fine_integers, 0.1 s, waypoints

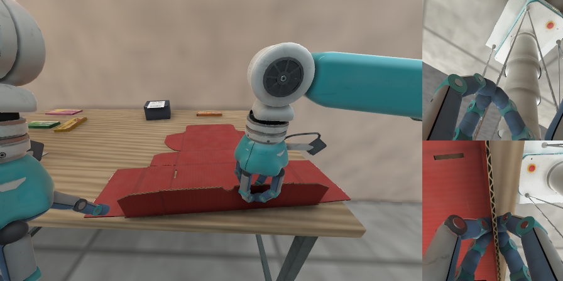R 383 -91 833, 1 0 -100, -68 73 -1, 1, tips 0 -7 121, 7 0 121, 0 8 122, -7 0 121. L 230 182 881, -29 10 -95, 91 -28 -31, 96, tips 0 102 103, 5 0 116, 0 -7 117, -5 0 116. Base. Head -2 28. Camera 168 -3 1066, 88 -3 -47, -3 -100 0
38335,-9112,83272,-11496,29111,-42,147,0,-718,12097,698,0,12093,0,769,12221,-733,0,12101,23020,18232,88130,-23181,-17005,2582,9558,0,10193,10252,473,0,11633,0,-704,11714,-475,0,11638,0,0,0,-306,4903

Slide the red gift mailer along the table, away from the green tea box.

39334,-9142,83072,-10718,29492,-55,0,0,1549,10334,-2310,0,9488,0,-2834,8818,2310,0,9360,23020,18232,88130,-23236,-17030,2649,7940,0,10209,10234,-752,0,10709,0,599,10788,752,0,10711,52,6,-9,-263,4906
